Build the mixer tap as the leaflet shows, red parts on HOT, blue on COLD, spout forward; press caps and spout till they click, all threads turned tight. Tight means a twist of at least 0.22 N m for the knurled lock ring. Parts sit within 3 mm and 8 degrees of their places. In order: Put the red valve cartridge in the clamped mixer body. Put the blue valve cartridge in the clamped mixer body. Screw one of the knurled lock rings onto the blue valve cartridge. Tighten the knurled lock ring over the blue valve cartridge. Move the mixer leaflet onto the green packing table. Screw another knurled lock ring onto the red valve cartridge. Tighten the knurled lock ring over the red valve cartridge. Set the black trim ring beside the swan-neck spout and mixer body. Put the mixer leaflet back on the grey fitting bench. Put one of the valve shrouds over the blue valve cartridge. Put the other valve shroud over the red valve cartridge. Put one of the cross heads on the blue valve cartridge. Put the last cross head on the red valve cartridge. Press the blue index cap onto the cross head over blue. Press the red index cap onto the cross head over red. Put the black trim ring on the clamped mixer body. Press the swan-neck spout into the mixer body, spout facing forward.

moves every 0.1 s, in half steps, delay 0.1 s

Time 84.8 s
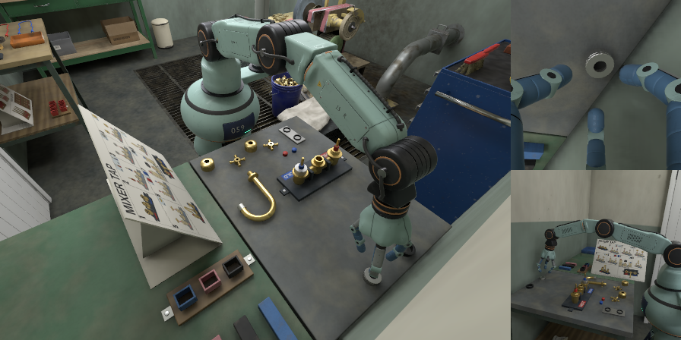C547 R571634309511598481557478421050t500467647i529516647m472517647e518553393

R507524486
hold
R499500498
hold
hold
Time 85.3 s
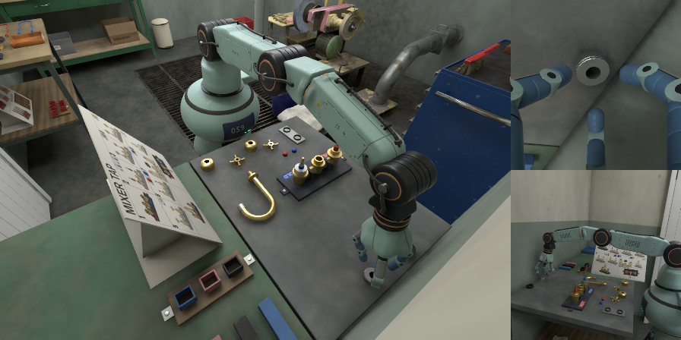C547 R573639307512597481558478421050t500467647i529516647m472517647e519565391

hold
R501516497
R504530494500502500500
R502538495
R501534497t500506500i495497500m505497500
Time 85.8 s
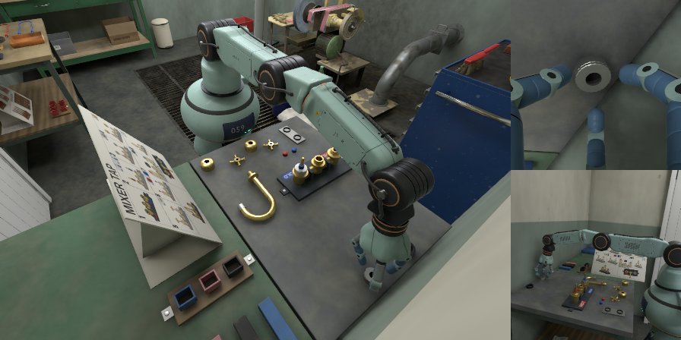C547 R573643306512598481557478421050t500467647i529516647m472517647e519571391

R502520499t500508498i491495497m508495497
Rt500505500i496497500m504497500
Rt500508497i490494496m510494496
R498500501t500508497i490494496m510494496
R491502510503500503500t500505498i494497498m505497498
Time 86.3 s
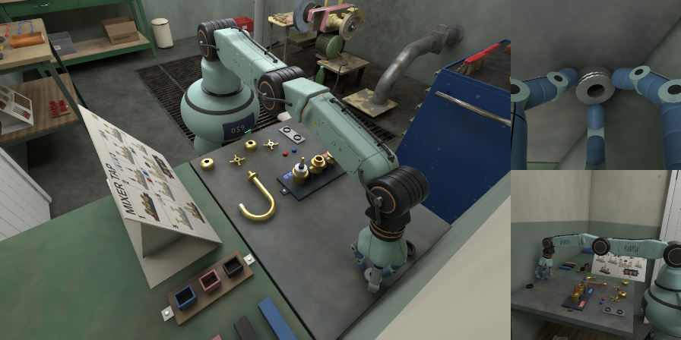C547 R573647306512597481557478421034t500474646i522512646m478512645e519577391

R487504521510500507500t500503500i497498500m502499500
R485506526512500508500t500502500i498499500m501499500
R484508527512500508500t500501500i498499500m501499500
R481508530514500507500t500499500i498499499m501498500
R481510530515500509500i499499499m501499500
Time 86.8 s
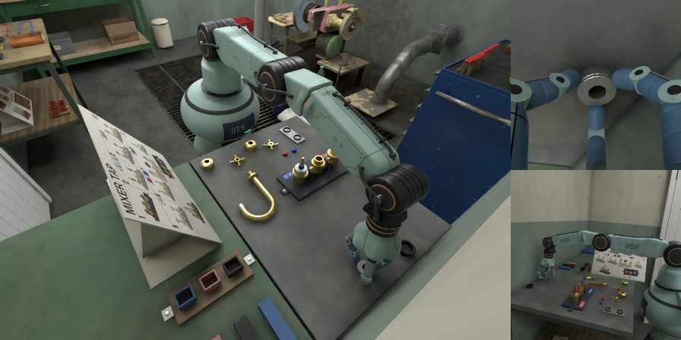C547 R570647312507599489558487420035t500476646i522513646m477514646e519572391

R483508530512500508500t500499500i499500500m501499500
R484504529510500507500
R483502530510500507500
R485502524508500503500t500501500i497498499m503498499
R491500515t500507498i490494496m510494496
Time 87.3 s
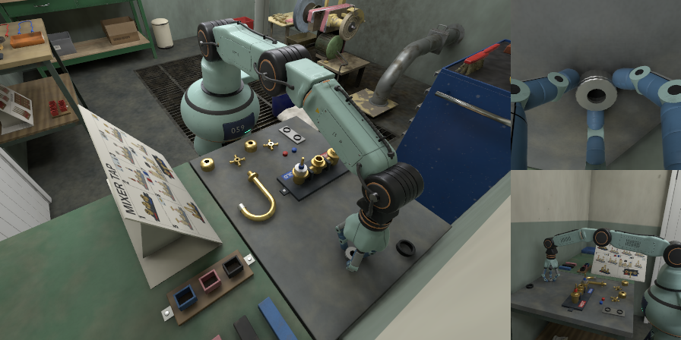C547 R565649320500600499558499419036t500475646i522513646m477513646e519565392

R498500505501500502500t500511496i485491493m515491493
R500500500t500512495i485492493m515492493
Rt500513495i484491493m516491493
Rt500513495i483491492m517491493
Rt500514494i482490491m518490491
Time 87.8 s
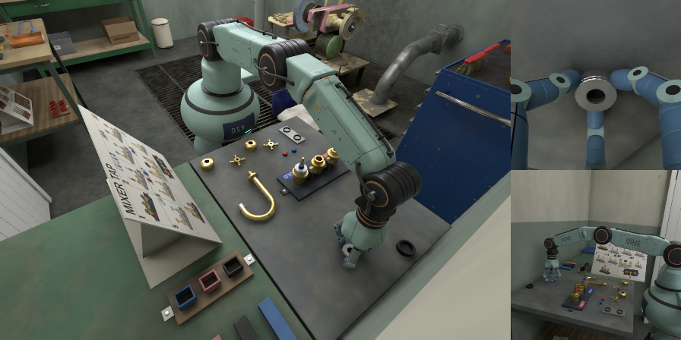C547 R564649321500600499558500419032t500476646i521512646m479512645e519562392

R500496500
R501474506500498500500
R501450517500490500500
R502434539500458500500
R503430560501424502500
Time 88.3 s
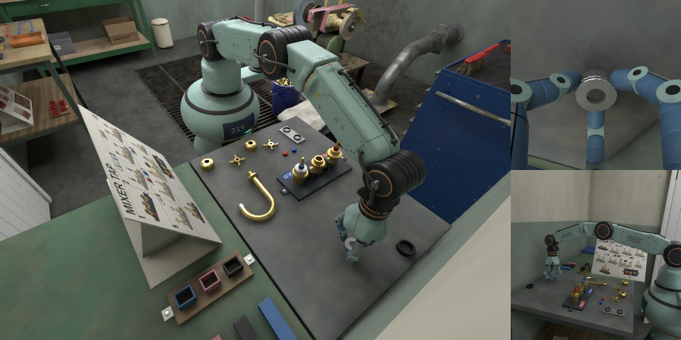C547 R564642323500600499564499423032t500477646i521512646m479512645e519555393

R504432577501404502500t500515494i480490490m519488491
R505440585503396501500m519488490
R505446590503390501500
R504450592501390502500
R505454596501390502500
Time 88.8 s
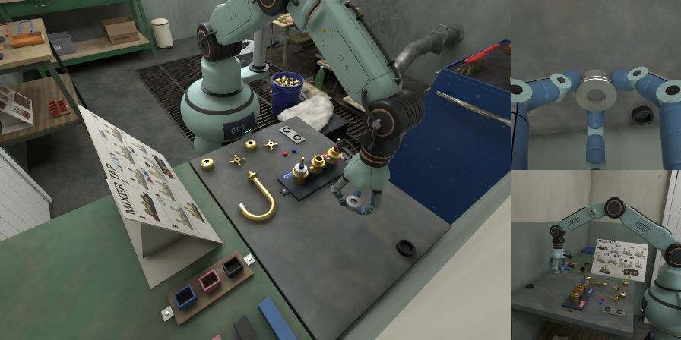C547 R565625345500600499600500507032t500477646i520512646m479512646e517526406

R505460596501392502500i481490491m519489491
R505464596501392502500
R505466601501390502500
R505472601501392502500
R506478602503392501500t500513494i482490491m518490491
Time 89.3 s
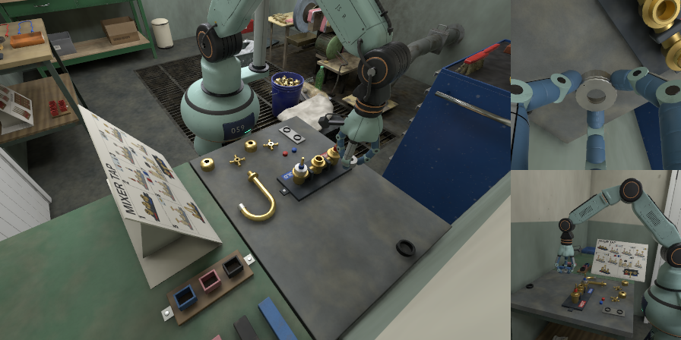C547 R566614372501600499546501589032t500477646i520512646m479512646e514507423

R506486598503396501500
R505498594501402502500i483491492m517490492
R505518581501424502500
R503536562503450501500
R503550536502474499500
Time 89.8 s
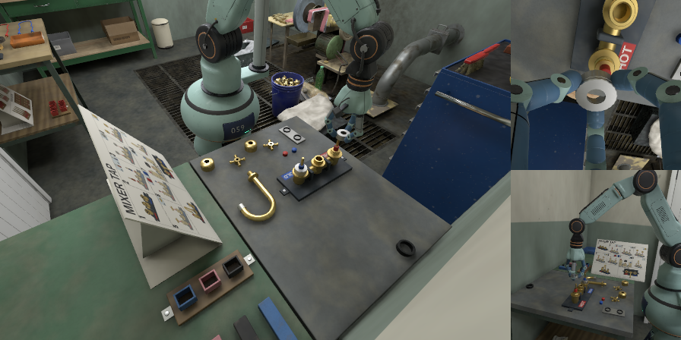C547 R567615397500600500463500593032t500477646i520512646m479512646e511498437

R502556514
R502556504
R500544500
R498526501
hold
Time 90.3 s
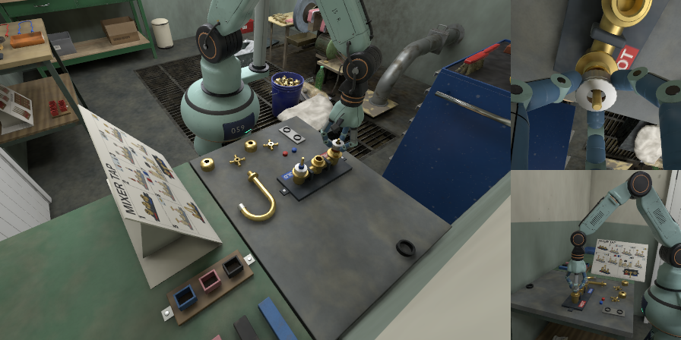C547 R567628400500600500456500590032t500477646i520512646m479512646e517502434

R500500500
hold
hold
R499504498
R497510499
R497512497501500502500
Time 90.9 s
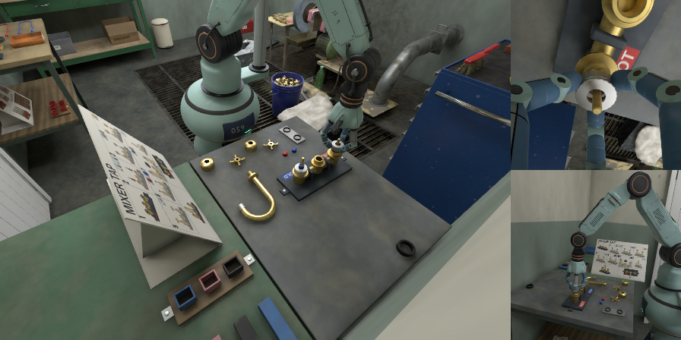C547 R567629400501600500456500590032t500477646i520512646m479512646e517502434

R498510496
R501510497
R500512500
R500512500
R500510500m518489491
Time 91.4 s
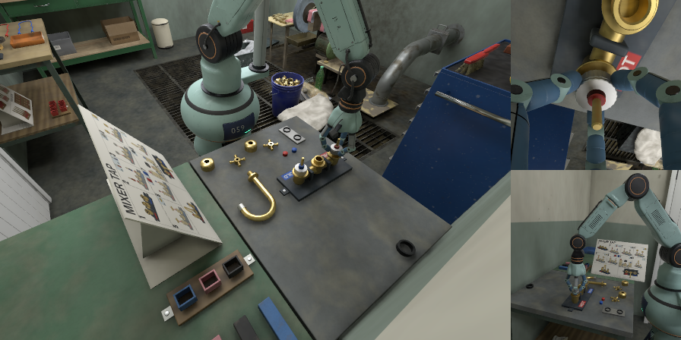C547 R567632400500600501456499590032t500477645i520512646m479512646e519504432

R500500500
hold
hold
hold
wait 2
R500500500500550500500
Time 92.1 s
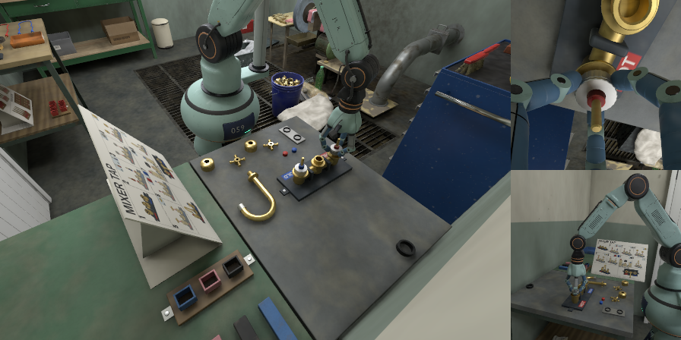C547 R567632400500600501456499590032t500477645i520512646m479512646e519504432

R498500501499600498500t500512495m517490492
R498500501499618498500
R498500501502618499500i484492492m516490492
R500500500502618499500t500512495i484493493
R500500500500618500500
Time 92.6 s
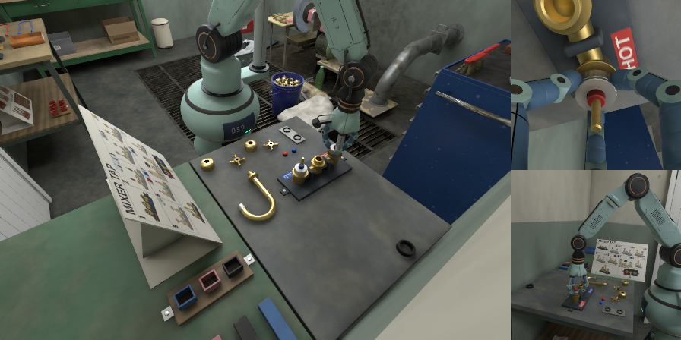C547 R567632400501600501535499594032t500477646i521512646m479512646e519504433

R501500502500618500500m515490493
R501500502502620499500t500511496
R501500502501618497500
R501502502500620500500
R501502502500618500500
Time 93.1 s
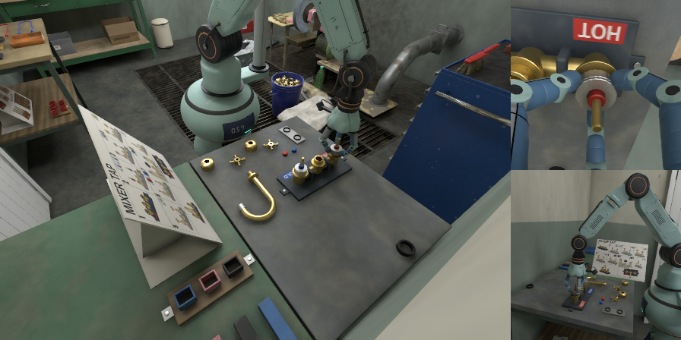C547 R567632400501600500600499509032t500476646i520512646m479512646e518504433

R501500502502616499500i486493494m515491493
R500500500501616497500
R502502499500618500500t500510496m515492493
R503502501500620500500i486494494
R502502499501620497500m514491493
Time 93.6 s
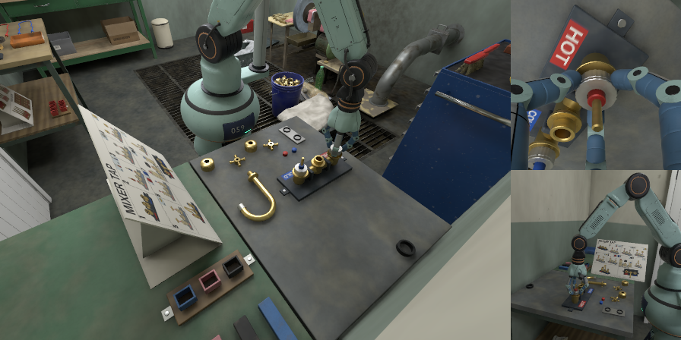C547 R567632400500600499553499415032t500477646i521512646m479512646e519504433

R502500499501616497500
R502500499502620499500
R502502499500618500500
R502502499500620500500
R502500499500618500500
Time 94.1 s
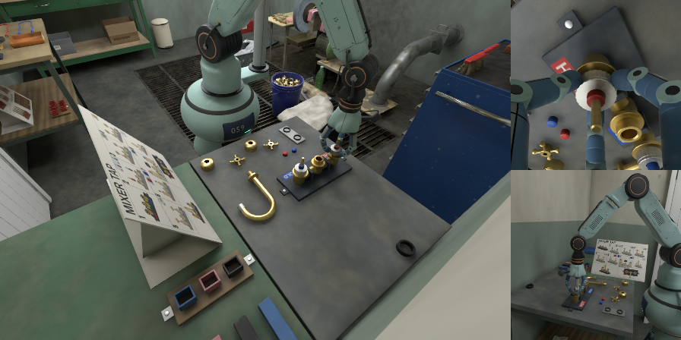C547 R567632400499600499446499416032t500477646i520512646m479512646e519504433

R499502498500610500500t500507497i490495496m510493496
R500502500499570498500t500502499i496498499m504498499
R500500500499526498500t500499500i501501500m499501500
Rt500497500i503502500m497501500
Rt500495500i504503500m496502500
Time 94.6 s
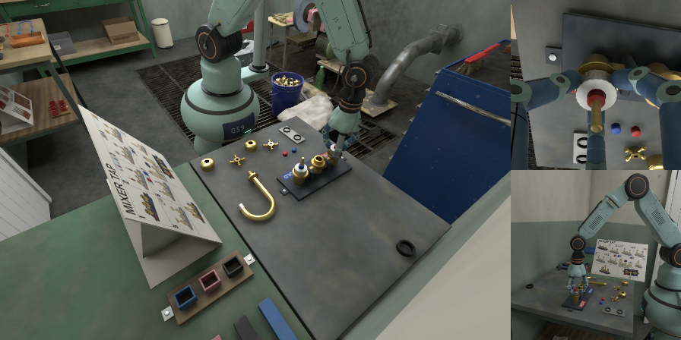C547 R567632400499600500403499476034t500476646i522513646m478513646e519504433

Rt500491500i507504500m493504500
Rt500493500m495503500
Ri504502500
R500500500500492500500
R500500500500450500500
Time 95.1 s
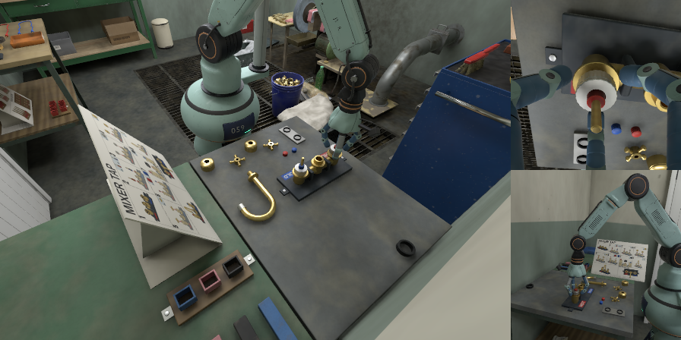C547 R567632400499600500403499476051t500467646i529517646m471517646e519504433

R500500500500406500500t500500501
R500500500501388502500
R500500500498382501500
R498500501500382500500
R498500501500380500500
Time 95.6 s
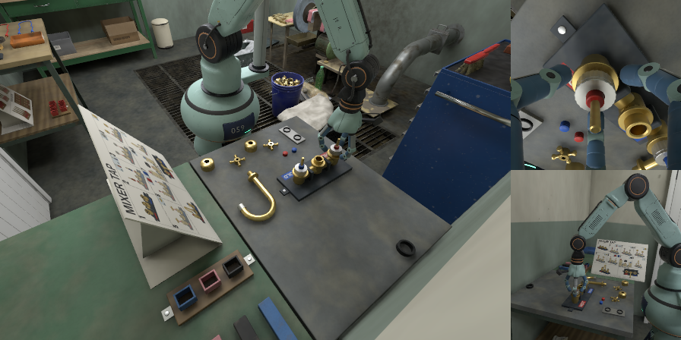C547 R567632400500600499450499414051t500467647i529517646m471517646e519504433

R500500500500380500500
R500500500498380501500
R500500500498380501500
R500500500501384502500
R500500500501382502500
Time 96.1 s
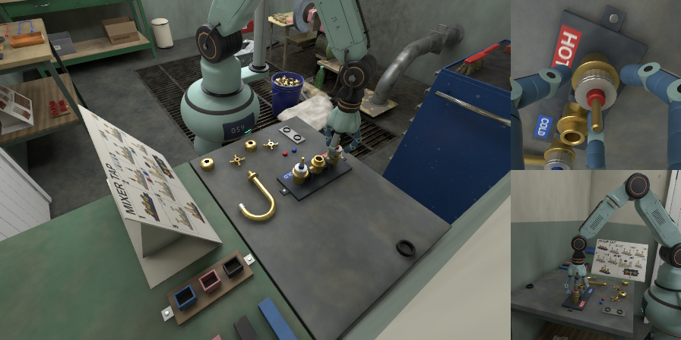C547 R567632400501600499556499417051t500467647i529517646m471517646e519504433

R500500500500382500500
R500500500498382501500
R500500500498382501500
R500500500499382503500
R500500500499384503500
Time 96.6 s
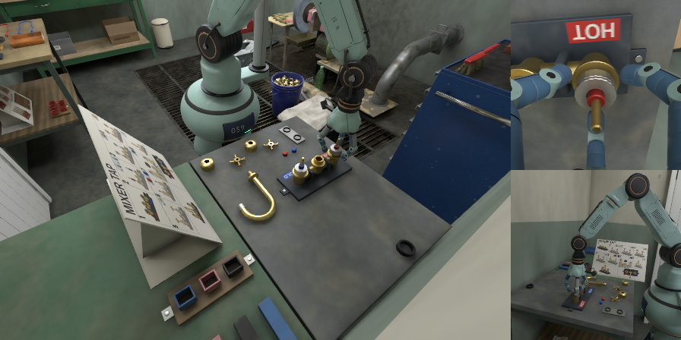C547 R567632400501600500599499514051t500467647i529517646m471517646e519504433

R502500499500382500500
R500500500500380500500
R500500500498384501500
R500500500498382501500
R500500500498382501500
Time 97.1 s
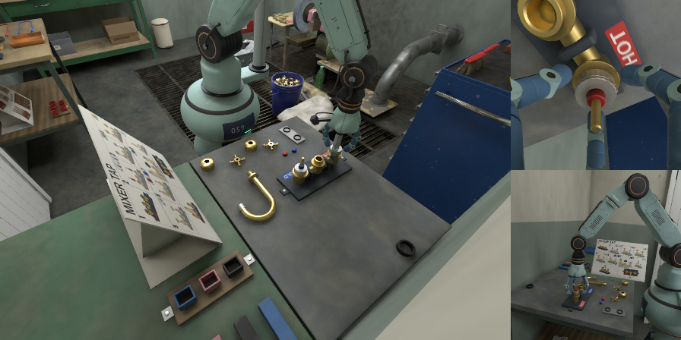C547 R567632400500600500531500595051t500467647i529517646m471517646e519504433

R500502500498390501500t500506500i495497500m504497500
R500500500500432500500i491495500m509495500
R500500500500476500500i495497500
Rt500506500i496497500m504498500
Rt500502499i498498499
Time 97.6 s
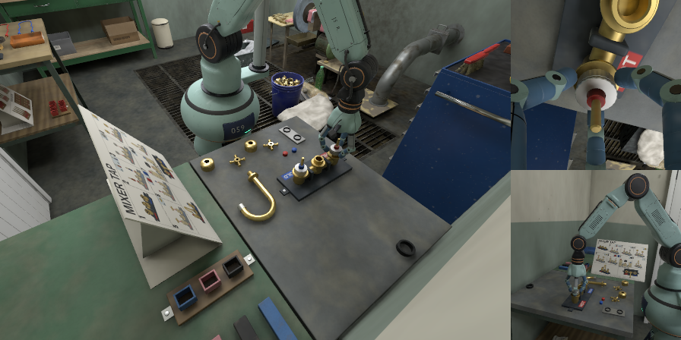C547 R567632400500600500457500590038t500472647i523514647m477513646e519504433

Rt500508497i490494496m509495496
Rt500509496i487493494m512493494
Rt500509496m512493494
Rt500510496i487493494m513493494
Ri486492494m513492494
Rt500511496i484491493m515492493
hold
Rt500512495i483491492
R500498500500508500500m516491492
R500498500500550500500
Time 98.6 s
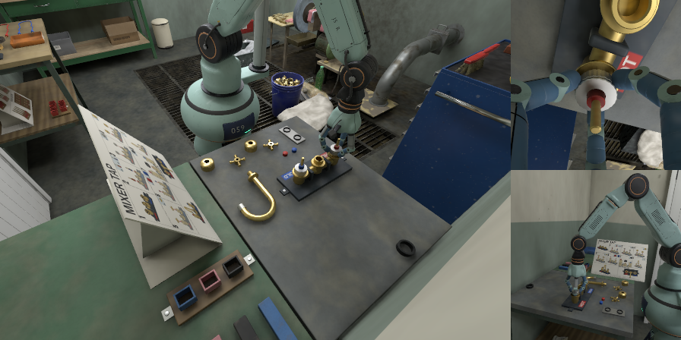C547 R567633400500600500458500591033t500476646i521512646m479512645e519504433

R500498500500594500500
R500498500500614500500t500513494i481490490m517490491
R500500500500616500500t500515494i480489490m519489490
R500500500500618500500
R500498500499618498500i479489489
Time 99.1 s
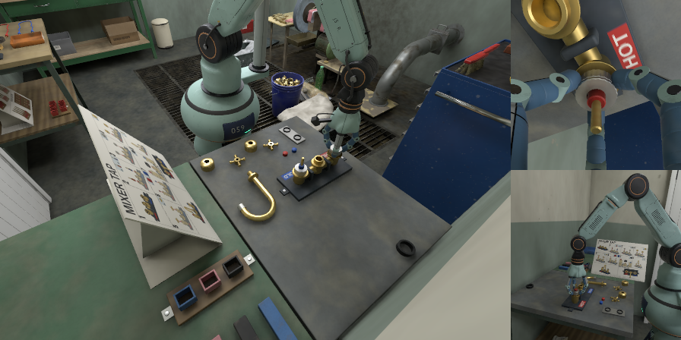C547 R567633400500600499547501588033t500476646i522512646m479512645e519504433

R500498500499618498500
R500498500502618499500
R500498500502618499500i479490490
R500498500500618500500
R501498502499620498500t500514494i480490490m517489491
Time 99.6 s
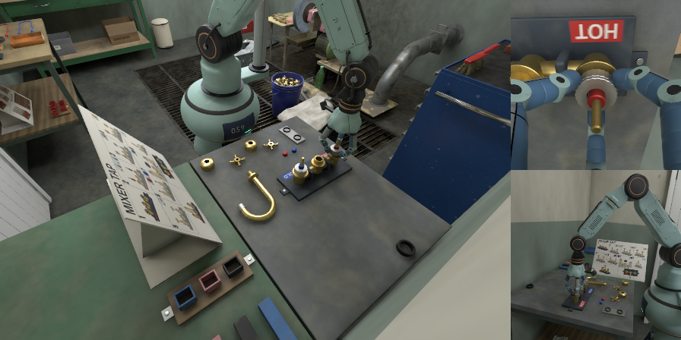C547 R567633400499600500600501497033t500476646i522512646m480512645e519505433

R501498502499618498500
R500498500500618500500
R500500500500620500500
R500500500499618498500
R500498500499620498500
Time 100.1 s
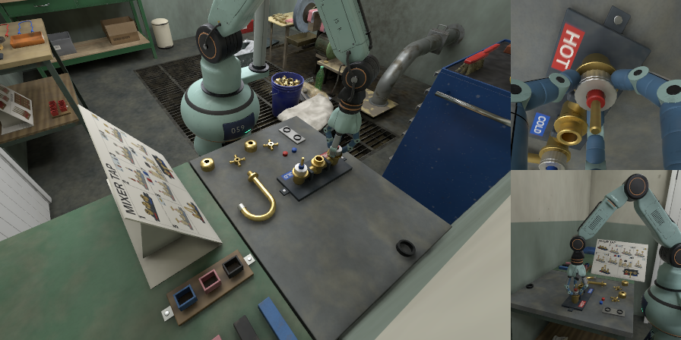C547 R567633400499600500541501409033t500476646i521512646m479512645e520505432

R500498500500620500500
R500500500500618500500
R500500500499620498500
R500498500499620498500
R500498500500620500500
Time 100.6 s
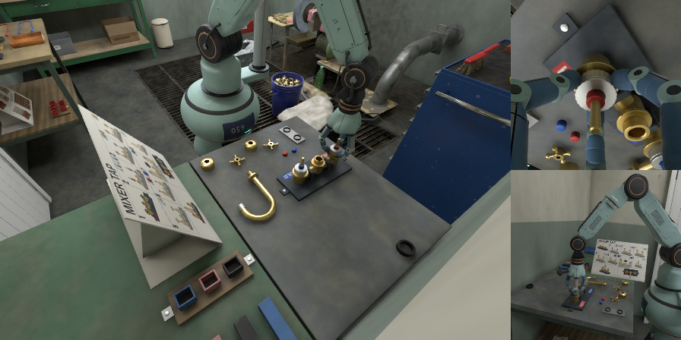C547 R567633400500600501435500424033t500476646i521512646m479512645e519505432

R500500500500610500500t500510496i485493494m514492494
R500498500500570500500t500504499i495497498m505497498
R500498500500524500500t500499500i501500500m499500500
Rt500497500i503501500m497501500
Rt500495500i504503500m496502500
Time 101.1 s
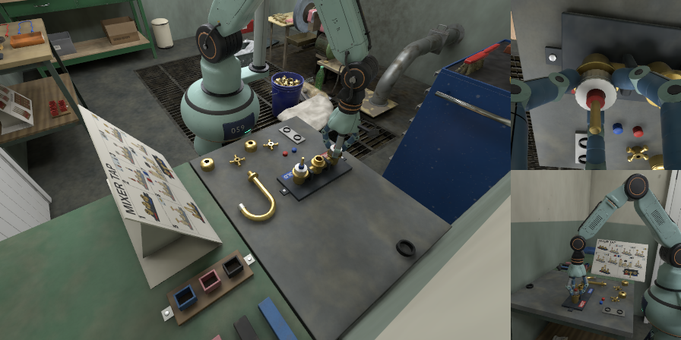C547 R567633400500600501403500477036t500474646i523513646m478513646e519504432

Rt500493500i506504500m494504500
hold
hold
R500500500500492500500
R500500500500452500500
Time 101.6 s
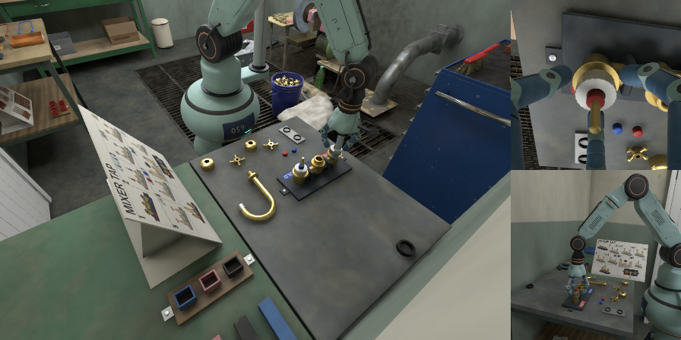C547 R567633400500600501403500476050t500467646i529517646m471517646e519504432

R500500500500406500500
R500500500500384500500
R500500500500382500500
R500500500500380500500
R500500500498382501500
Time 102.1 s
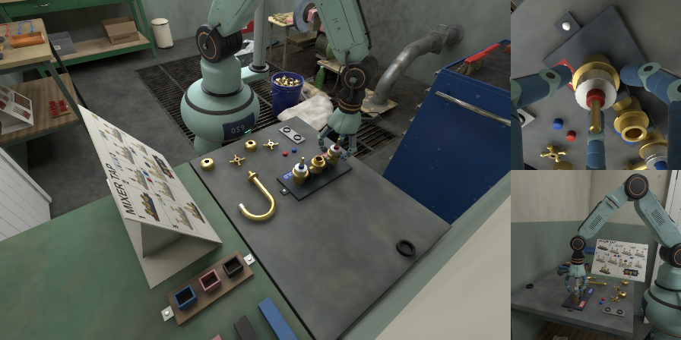C547 R567633400500600501459500409051t500467646i529517646m471517646e519504432

R500500500498382501500
R500500500501380502500
R500500500501380502500
R500500500500380500500
R500500500500382500500
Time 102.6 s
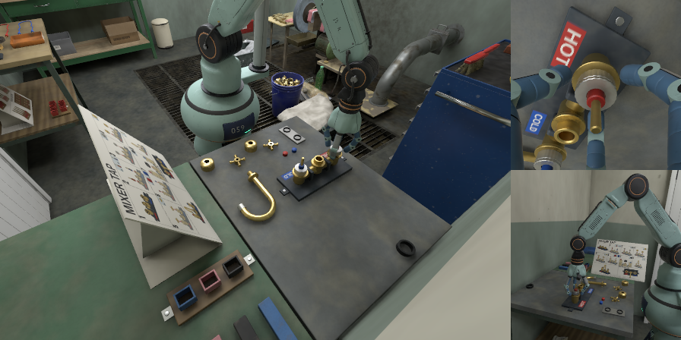C547 R567633400499600500565500424051t500467646i529517646m471517646e519505433

R500500500500382500500
R500500500501382502500
R500500500501382502500
R500500500500382500500
R500500500500382500500
